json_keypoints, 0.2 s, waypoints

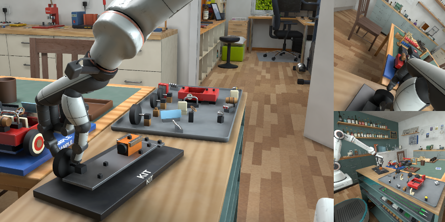R 684 -18 828, 2 -1 -100, 98 -19 3, 18, tips 21 39 177, 21 95 179, 9 61 104, -14 57 93, -31 56 84. Base. Camera 270 585 1137, 29 -91 -30, -95 -31 1
{"arm": {"points": [681.0, -16.6, 947.6, 665.2, -14.7, 827.2, 702.6, -21.9, 828.2], "thumb": [21.4, 38.6, 176.6], "index": [21.3, 94.6, 178.5], "middle": [9.0, 61.4, 104.3], "ring": [-14.4, 57.3, 93.4], "little": [-30.5, 55.7, 84.2]}, "base": [0.0, 0.0, 0.000]}

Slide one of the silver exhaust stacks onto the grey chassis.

{"arm": {"points": [680.6, -16.2, 951.6, 664.7, -14.3, 831.1, 702.2, -21.5, 832.1], "thumb": [21.7, 38.3, 176.6], "index": [21.1, 93.6, 178.4], "middle": [9.0, 61.8, 105.2], "ring": [-14.4, 57.2, 93.6], "little": [-30.0, 55.8, 84.4]}, "base": [0.0, -0.2, 0.000]}
